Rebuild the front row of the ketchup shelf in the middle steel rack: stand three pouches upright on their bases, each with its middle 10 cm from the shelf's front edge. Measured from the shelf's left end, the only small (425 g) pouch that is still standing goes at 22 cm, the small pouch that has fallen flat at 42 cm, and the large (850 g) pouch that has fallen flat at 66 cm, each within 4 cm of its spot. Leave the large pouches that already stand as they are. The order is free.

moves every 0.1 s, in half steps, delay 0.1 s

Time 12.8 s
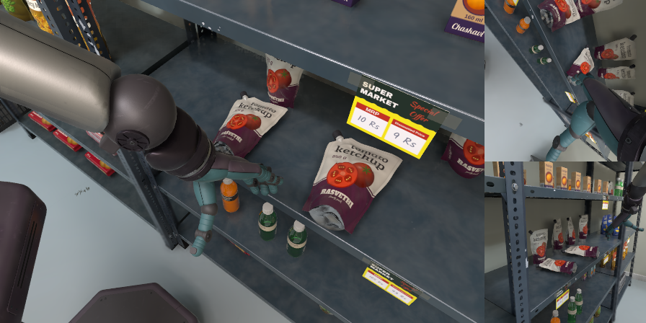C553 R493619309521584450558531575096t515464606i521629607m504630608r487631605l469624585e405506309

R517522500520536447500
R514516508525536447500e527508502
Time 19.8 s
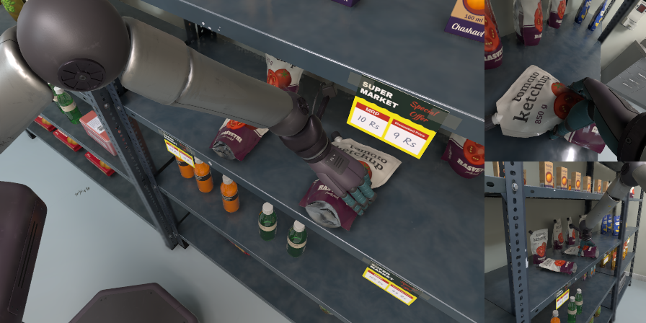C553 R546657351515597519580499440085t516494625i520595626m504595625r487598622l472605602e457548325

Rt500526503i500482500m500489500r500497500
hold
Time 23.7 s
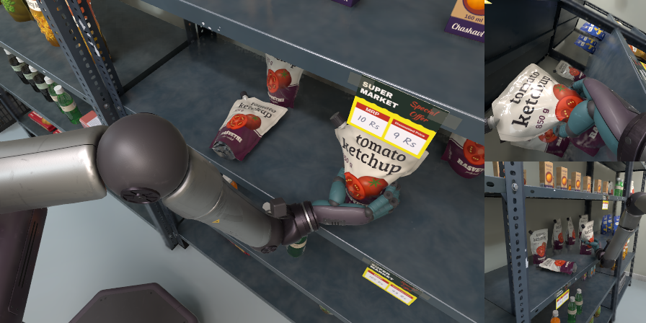C553 R555637344560472575577496436055t513507624i520577625m504577625r487587622l472601604e468577310

Rt502515499i500491499m500495499l500505497
Rt502512499r500499500
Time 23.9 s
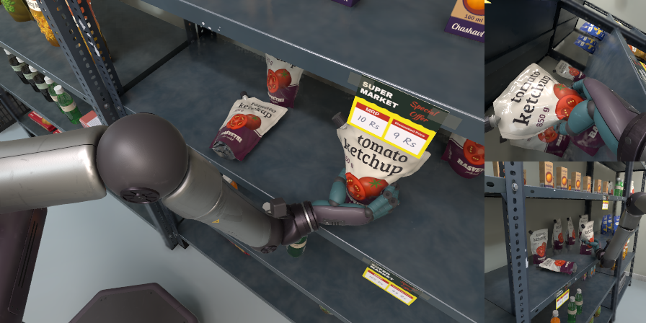C553 R555637344561472575577496436053t513508624i520577625m504577625r487586622l472605602e468577310

Rt502511500i501492499l500498501
R498496501t502512500i501492499m500496499l500498501
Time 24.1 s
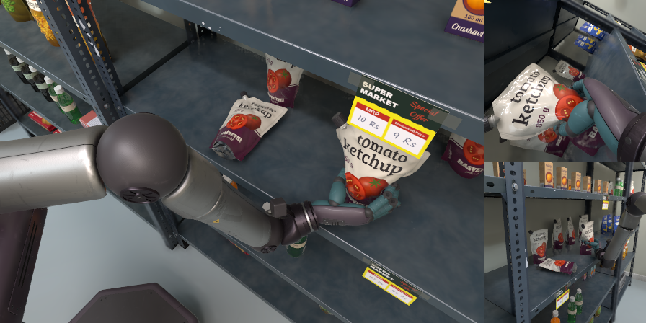C553 R555637344561472575577496436058t513504624i520578626m504577625r488586622l472604602e468577310

Rl500498501
Ri500492499l500498501
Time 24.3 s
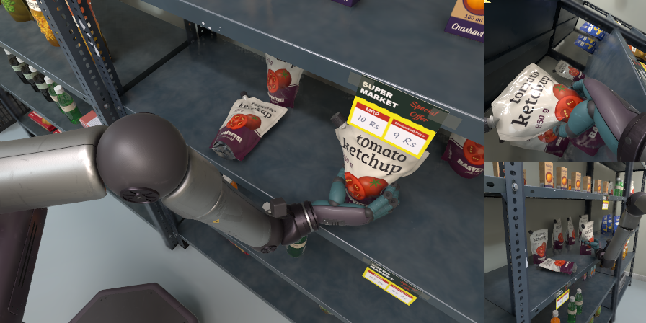C553 R555637344561472575577496436060t513503624i521578626m504578625r488586622l473601604e468577310

Rl499498501
Rl499498501
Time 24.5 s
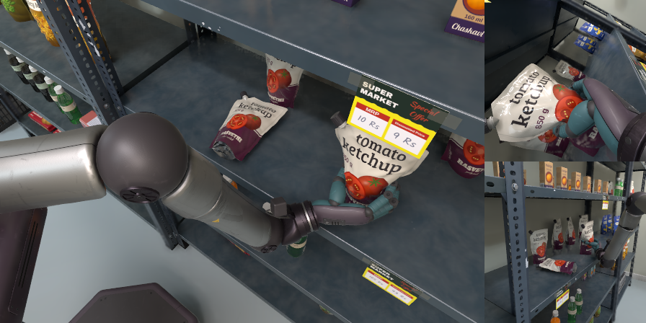C553 R555637344561473575577496436061t513502624i521579626m504578625r488586622l473598605e468577310

R497500499t503511501i500496499m500499500r500503499l499502499
Rt501491500i501517497m500520498r500514498l499512493
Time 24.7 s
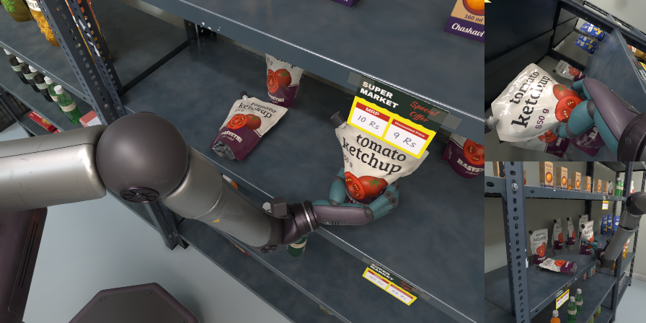C553 R555637344561473575577496436061t513502624i521579626m504578625r488587622l472596606e468577310

Rt502471491i501540489m500541490r500535489l498524482
Rt502469485i500541485m500546482r500536486l497525479
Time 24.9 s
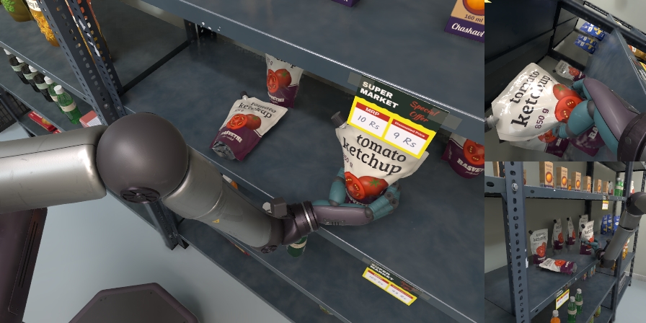C553 R555637344561472575577496436072t513497624i521585625m503585625r488592621l472600605e468577310

Rt500474482i500531485
Rt500488490i500516490m501514491r500511493
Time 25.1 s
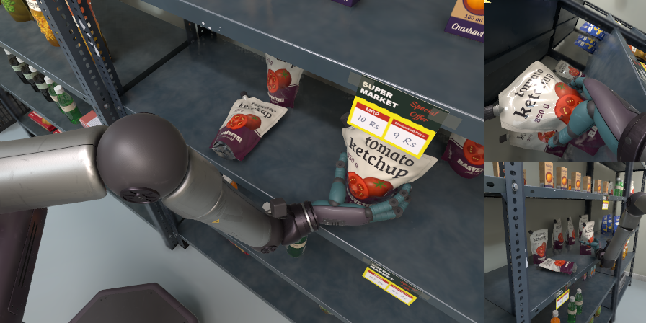C553 R555637344561472575577496436096t515476617i521615617m503616617r488618613l471617593e468577310

Rt501496496i500506495r500506495
Rt501499499l500501498
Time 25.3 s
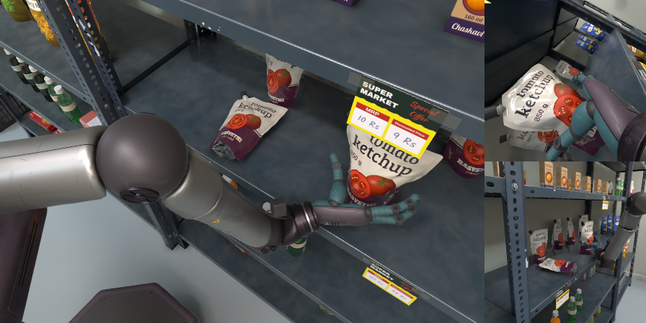C553 R555637344561472575577496436096t514464607i521630608m504630608r488628607l469624585e468577310

R492498495r500502498
R481498484498500501500
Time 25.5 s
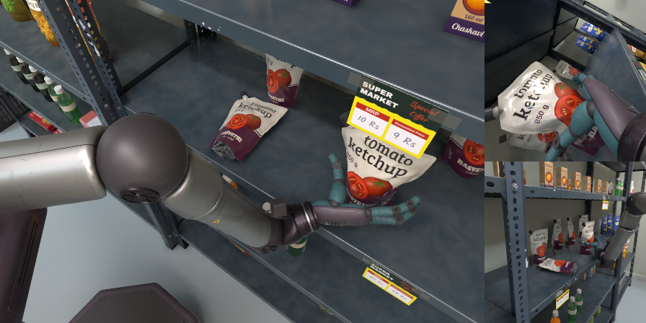C553 R555637344561472575577496436096t515464607i521630607m504630608r488631604l470624585e468577310

R461496470495502504500
R437492465490502508500
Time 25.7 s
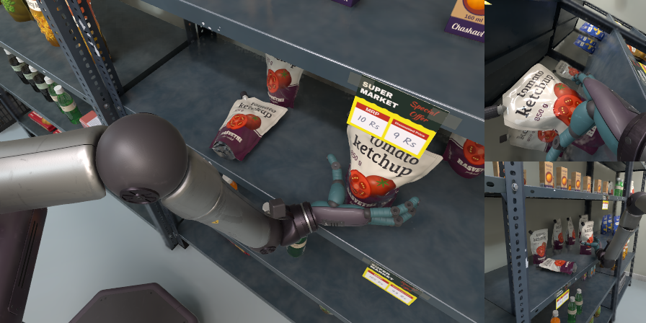C553 R554637343561473575577496436096t515464606i521630607m504630608r488631604l470623586e468576309

R419490474484504515500e482424514
R412488494478506521500e475412535
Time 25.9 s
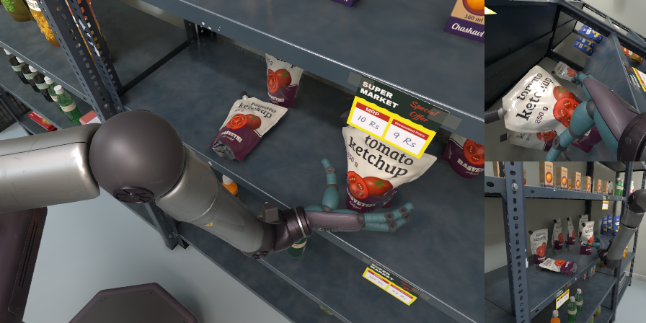C553 R549637339562477575576496435096t515464606i521630607m504630608r488631604l470623586e467570308

R415490518472508528500e468406549
R422492537471508531500
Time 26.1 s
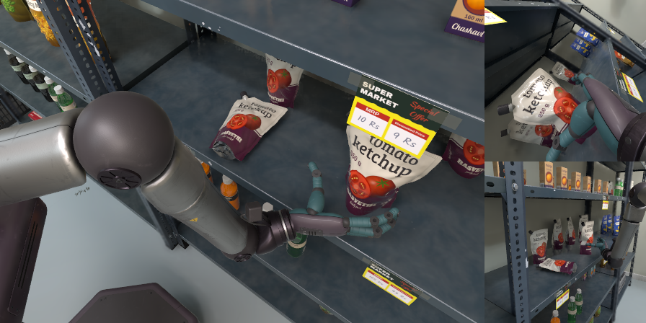C553 R541636339565486575575497434096t515463606i521630606m504630608r488631604l470623586e464562312

R428494547470508533500
R434494551470508533500
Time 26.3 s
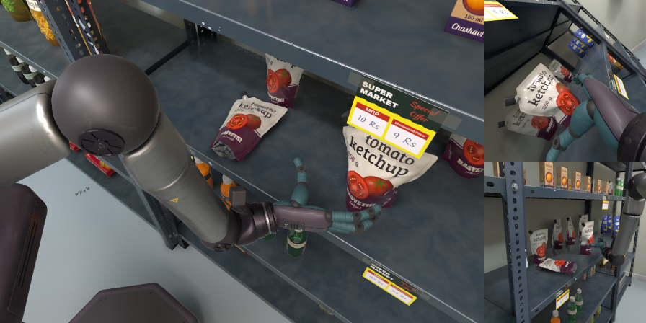C553 R535636342568499574574498432096t515463606i521630606m504630608r488631604l470623586e461554316

R437494554471506535500
R439494558471504535500
